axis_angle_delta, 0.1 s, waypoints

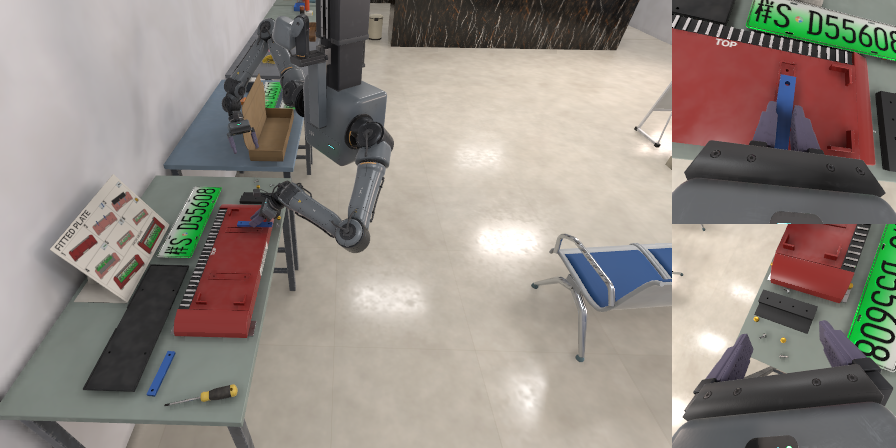R 241 -401 207, 10 64 -77, 99 -15 0, 94. L 412 -26 107, 56 -44 -71, -63 -78 -1, 23. Base. Camera 855 1093 1100, -46 -60 -66, -80 60 1

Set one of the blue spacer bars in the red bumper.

right position: 0.0 0.0 0.0; rotation: -0.58 0.22 -0.78 0.4
left position: 2.8 -1.9 -1.0; rotation: -0.64 0.76 0.01 7.6; gripper: 0.0
base: 0.0 0.0 0.0
